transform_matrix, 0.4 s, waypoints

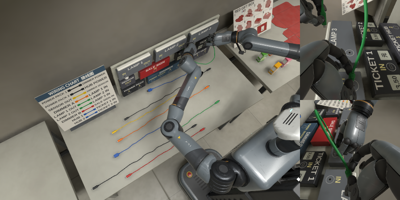R 667 -281 325, 78 -2 -63, 20 95 22, 0, tips 16 41 107, 25 63 109, 6 45 63, -14 43 56. L 729 -157 266, 76 -9 -64, -6 98 -21, 0, tips 16 -35 108, 25 -56 110, 6 -45 63, -14 -43 56. Base. Camera 185 489 1279, 35 -25 -90, -58 -81 0
right matrix: -0.597 0.204 0.776 0.667 0.300 0.954 -0.020 -0.281 -0.744 0.221 -0.630 0.325; gripper: 0.000; thumb: 0.016 0.041 0.107; index: 0.025 0.063 0.109; middle: 0.006 0.045 0.063; ring: -0.014 0.043 0.056
left matrix: -0.643 -0.057 0.764 0.729 -0.195 0.977 -0.091 -0.157 -0.741 -0.207 -0.639 0.266; gripper: 0.000; thumb: 0.016 -0.035 0.108; index: 0.025 -0.056 0.110; middle: 0.006 -0.045 0.063; ring: -0.014 -0.043 0.056
base: 0.000 0.000 0.000

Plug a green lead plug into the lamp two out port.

right thumb: 0.018 0.047 0.104; index: 0.024 0.057 0.106; middle: 0.006 0.045 0.064; ring: -0.013 0.042 0.056
left matrix: -0.641 -0.066 0.764 0.737 -0.200 0.976 -0.084 -0.157 -0.741 -0.207 -0.639 0.265; thumb: 0.019 -0.047 0.102; index: 0.024 -0.044 0.103; middle: 0.006 -0.045 0.064; ring: -0.013 -0.042 0.056
